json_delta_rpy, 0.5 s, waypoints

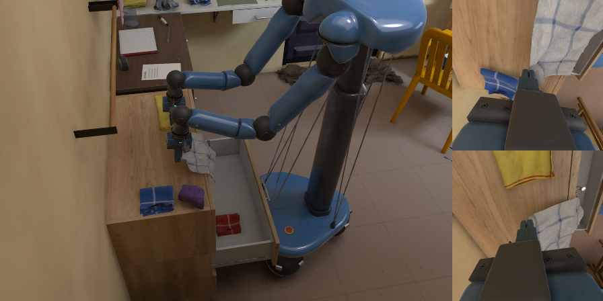R 623 -83 907, 13 0 -99, -99 0 -13, 2. L 623 136 899, 14 0 -99, -99 0 -14, 1. Base. Camera 643 1333 2124, -13 -70 -71, -98 17 1

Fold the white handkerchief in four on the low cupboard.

{"right": {"position": {"x": 32.6, "y": 0.8, "z": -17.9}, "rotation": {"roll": 0.3, "pitch": 2.3, "yaw": 0.3}, "grip": 0.05}, "left": {"position": {"x": 33.2, "y": 0.1, "z": -18.4}, "rotation": {"roll": 0.0, "pitch": 2.4, "yaw": 0.0}, "grip": 0.02}, "base": {"forward": 0.2, "left": -0.1, "turn_left": 0.0}}
